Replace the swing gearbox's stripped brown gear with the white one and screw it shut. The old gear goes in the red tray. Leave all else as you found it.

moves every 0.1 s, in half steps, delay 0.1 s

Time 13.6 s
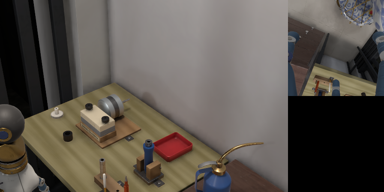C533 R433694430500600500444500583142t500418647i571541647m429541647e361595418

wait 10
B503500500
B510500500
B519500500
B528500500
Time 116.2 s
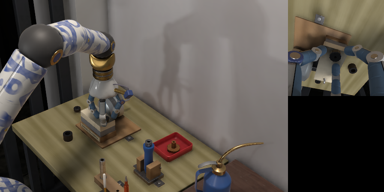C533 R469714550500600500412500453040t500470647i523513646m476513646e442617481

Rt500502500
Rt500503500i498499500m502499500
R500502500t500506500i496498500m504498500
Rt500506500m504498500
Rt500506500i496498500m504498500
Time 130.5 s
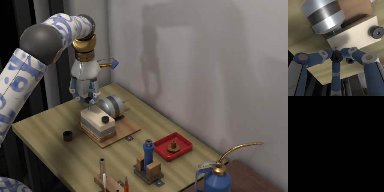C533 R454709568500600500471500404018t500484646i516509646m486508646e440622492

hold
R500504500
R499510503502502499500
R499510503502514499500
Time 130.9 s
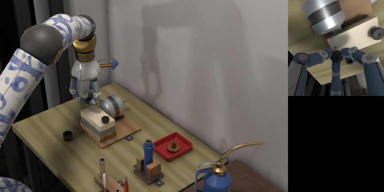C533 R454709568500600499471500404018t500484646i516509646m486508646e440623492

R500508500500528500500
R500506500500534500500
R500506500500536500500
R500506500500536500500
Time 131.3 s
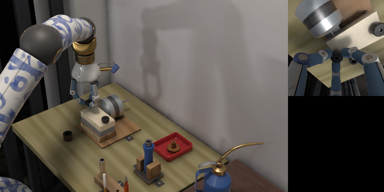C533 R454711569500600500456500410018t500484646i516509646m486508646e440623493

R500504500500536500500
R500504500500536500500
R500504500500534500500
R502502499500522500500
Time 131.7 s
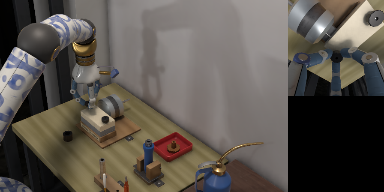C533 R454712569500600500434500425018t500484646i516509646m486508646e438622494

hold
Rm517493491
hold
R500500500500502500500
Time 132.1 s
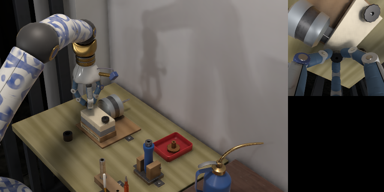C533 R454713569500600500427500431018t500484646i516509646m486509646e438622494

R499502498500514500500
R499504498500528500500t500510495i486492492m513494493
R500506500500536500500t500503499i495497498m505498498
R500506500500536500500t500499500i501500500m499500500
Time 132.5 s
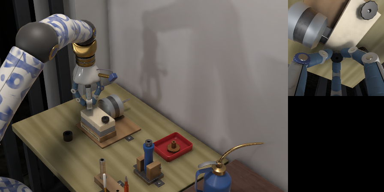C533 R454713568500600500421500439018t500484646i516509646m486509646e437622494

R499502498500522500500t500499500i501501500m499501500
R499498498t500498500i501501500m498501500
Rt500498500i501502500
R500498500500500500500t500494500i504503500m495503500
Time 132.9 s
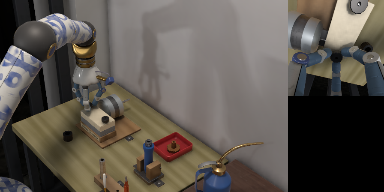C533 R454714569500600500412500453023t500482646i518510646m484510646e436621495

Rt500491500i505503500m494503500
Rt500494500m494503500
Rt500497500
R500500496
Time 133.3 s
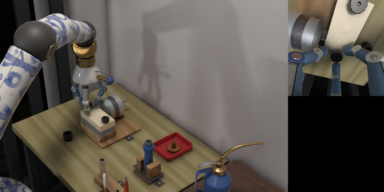C533 R454714569500600500412500453036t500474646i522513646m479513646e436621495

R501498484
R500498467
R486498454
R466498454
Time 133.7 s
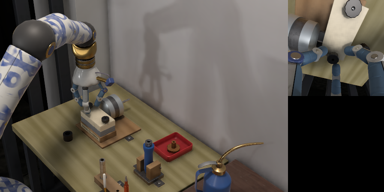C533 R454714565500600500412500453038t500473646i523513646m477514646e436619492

R451498474
R445500501
R460502529
R483500545
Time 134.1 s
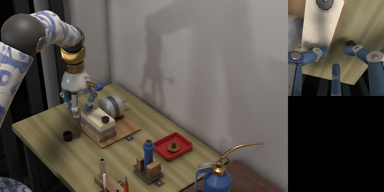C533 R445714560500600501412501453038t500473646i523513646m477514646e431614488

R509500544
R527500536t500498501m500500501
R541500517
R545502497t500495501
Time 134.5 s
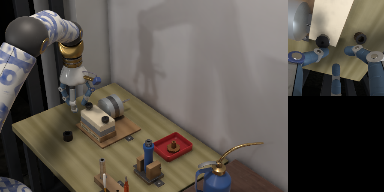C533 R445713568500600500412500453036t500476645i523513646m477514646e433619495

R537502474t500495501
R522502457
R493500457
R473500466t500502500
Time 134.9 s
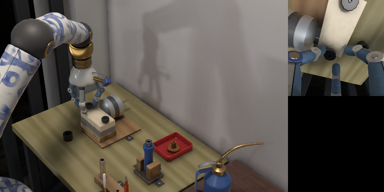C533 R452714564500600500412500453041t500469647i523513646m477514647e435617490

R460500485t500504500
R457500507t500506499
R468500530t500505499
R480500549t500503499
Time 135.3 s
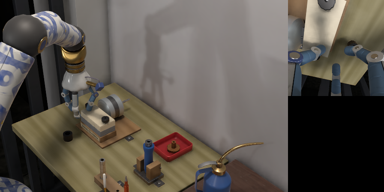C533 R446714560501600500411501454039t500471647i523513646m477514647e432615489

R511500543
R530500528
R541500508t500497501
R543502489
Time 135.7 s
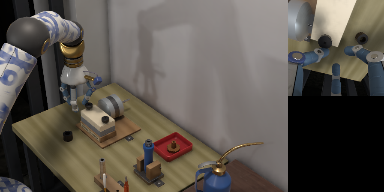C533 R446714569500600500412500453036t500477646i523513646m477514647e433620495

R531502466t500495501
R512502453
R485500458
R468500473
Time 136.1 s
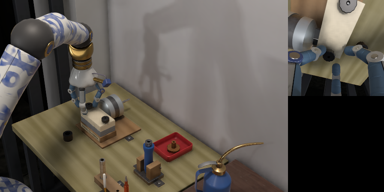C533 R452714564500600500412500453041t500469647i523513646m477514647e435618491

R457500493t500504499
R456500515t500506499
R471500537t500505499
R494500545
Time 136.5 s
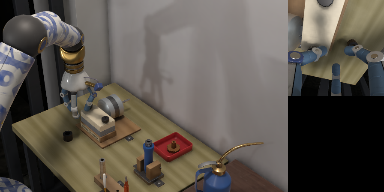C533 R444714562500600500411500454037t500475646i523513646m477514647e432616491

R519500537
R535500524t500497501
R543500502t500496501
R540500482t500495502
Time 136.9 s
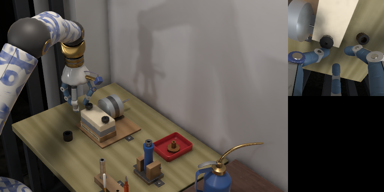C533 R447714569500600500412500453036t500477645i523513646m477514647e434620495

R524502461t500496501
R501502453e489474472
R479500463t500501500
R463500477t500503499
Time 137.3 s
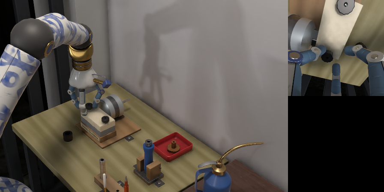C533 R452714563500600501412500453041t500469648i523513646m477514647e435618491

R457500502t500505499
R461498525t500506499
R476498544t500503499
R503500545
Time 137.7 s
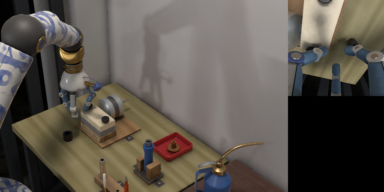C533 R444714563500600500411500454037t500475646i523513646m477514647e431616492

R526502532
R539500517t500497501
R543500493
R536500473t500495502
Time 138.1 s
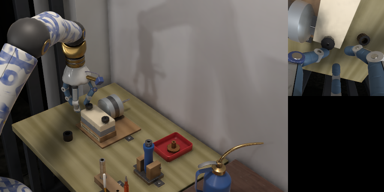C533 R447714569500600500412500453036t500477645i523513646m477514647e433620495

R517502455t500498501
R493502455
R471500469
R458498486t500503499
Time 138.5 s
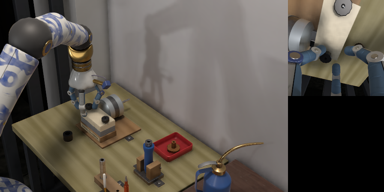C533 R451714563500600500412501453041t500469648i523513646m477514647e434617491

R458500510t500505499
R465500534t500506498
R488500545
R512500541
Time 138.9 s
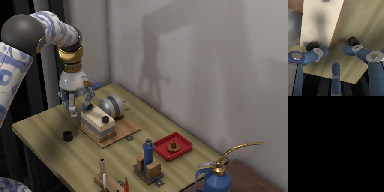C533 R444714563500600500411500454037t500475646i523513646m477514647e431616491

R531500525t500498500
R543500513t500496501
R548498498t500495502
R544498491t500495502
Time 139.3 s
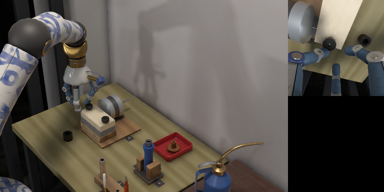C533 R448714570500600500412500453036t500476645i523513646m477514647e434621496

R527498492
Rt500499500
Rt500501500
hold
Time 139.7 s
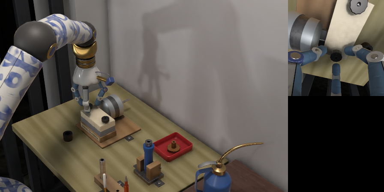C533 R454714568500600500412500453039t500471647i523513646m477514647e436622495

Rt500504500i498499501m503498500
R500500500t500506500i496498501m505497500
Rt500506500i496498500m505497500
R500502500t500506500i495497500m505497500
Rt500506500i495497500m505497500
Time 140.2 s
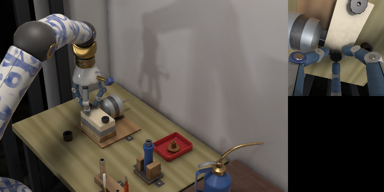C533 R454714568500600500412500453030t500477647i520512647m481512647e436622495

Rt500506500i495497500m505497500
Rt500501499i495497499m505497499
Rt500504498i495497498m504497498
R500500500500504500500t500510495i489494494m511493494
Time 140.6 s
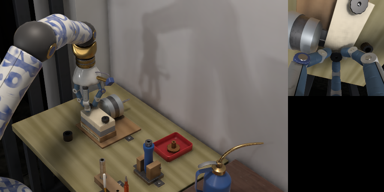C533 R454714568500600500412500453021t500481647i516509647m485509648e436622495

R500500500500524500500t500516492i482490489m518490489
R500498500500548500500t500517492i480489488m519489488
R499498498500578500500
R499498498500600500500i481490489
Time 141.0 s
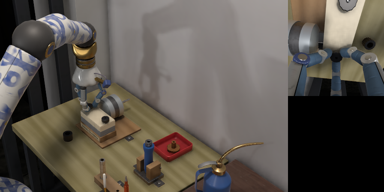C533 R454715568500600500403500475018t500483646i516508646m486509646e435621495

R499498498500612500500
R500498500498616501500
R498498501498618501500
R498498501500616500500
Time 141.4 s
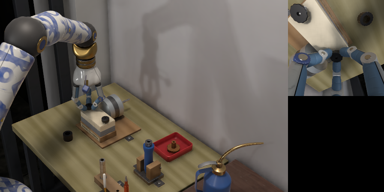C533 R454715568500600500415500553018t500483646i516507646m487510646e430620497

R499498498500614500500i479493489m516486489
R499498498500610500500
R498498501500592500500t500515493i477495489m515484489
R498498501500568500500
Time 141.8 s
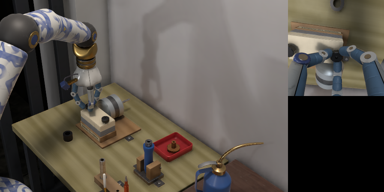C533 R454715568500600500479500598018t500484646i518505646m488511646e425619499

R498498501500538500500i476497489m514483489
hold
Ri475499488m513482489
hold
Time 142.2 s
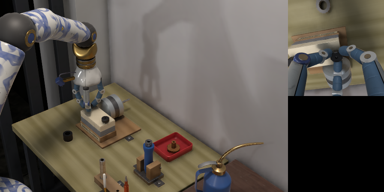C533 R454715568500600500502500600018t500484646i518505646m488511646e423619500

R498498501500504500500t501517491i472498486m515480487
R498498501500520500500t501518490i470498484m517478485
R498498501500540500500t501519490i469498484
R498498501500566500500t501519490m517477484
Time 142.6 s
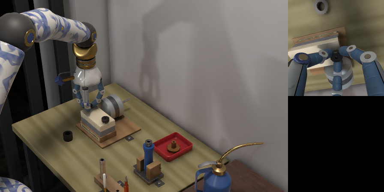C533 R454715568500600500512500599018t500484646i518505646m488511646e423619501

R498498501500582500500t501518490
R498498501500578500500t501518490i468499483m516476484
R498498501500558500500
R498498501500534500500t501519490i468500483m515474484
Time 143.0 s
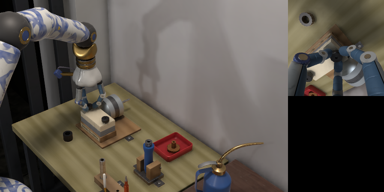C533 R454715568500600500558500581018t500484646i517505646m489512646e420619502

hold
Rt501519490i468501483m514472484
hold
Rt501514493i474498488m513478488
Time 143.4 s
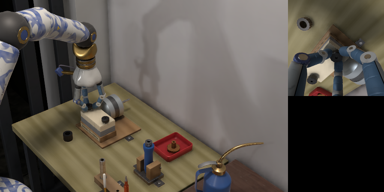C533 R454715568500600500566500576018t500484646i517505646m489512646e419619502

Rt500505498i492499497m505493497
R499496503t500499500i501500500m499500500
Rt500499500m499500500
Rt500499500i500502500m498500500
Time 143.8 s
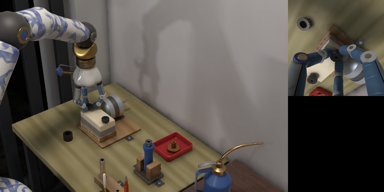C533 R454714568500600500566500575022t500482647i519505647m489514646e419619502

R500498500t500499500i501502500m498500500
R500496500t500495500i504504500m494501500
R500484500t500493499i504505500m491500500
R499470498t500498499i499503500m496498500
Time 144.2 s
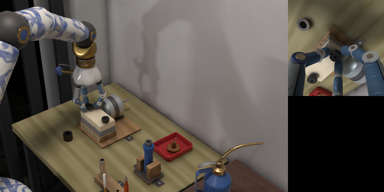C533 R454714568500600500566500575028t500478647i521508647m485515646e419619502

R502454495t500496500i502504500m494500500
R502440490t500491500i507506500m490503500
R505424482t500486500i513509500m486506500
R507410477t500484500i515510500m484508500
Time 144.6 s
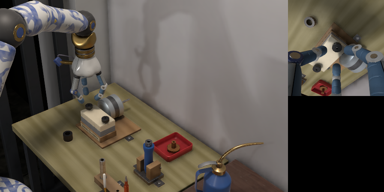C533 R454703567500600500566500575043t500469647i525514647m475515646e418616499

R508410474t500485500i514509500m485508500
R508422474t500490500i510506500
R507440477
R505460482
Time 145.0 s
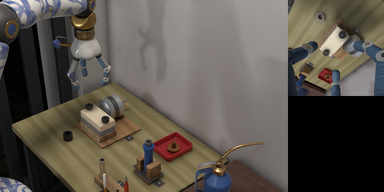C533 R456686562500600501566499575079t500453647i541524647m459524646e416610492

R503482492
hold
R500500500
hold
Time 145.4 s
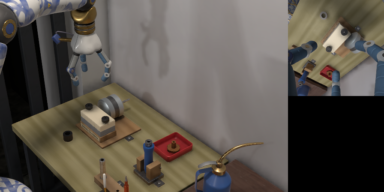C533 R457682560500600500566500575081t500452646i542524647m458524646e416609490

hold
hold
hold
hold
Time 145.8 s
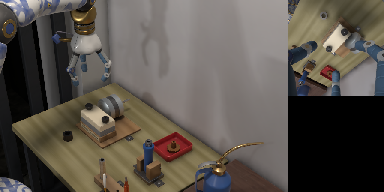C533 R457682560500600500566500575081t500452646i542524647m458524646e416609490

hold
hold
hold
hold
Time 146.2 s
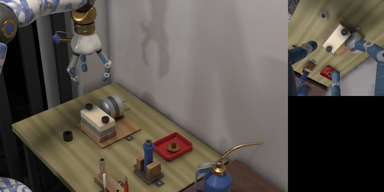C533 R457682560500600500566500575081t500452646i542524647m458524646e416609490

done
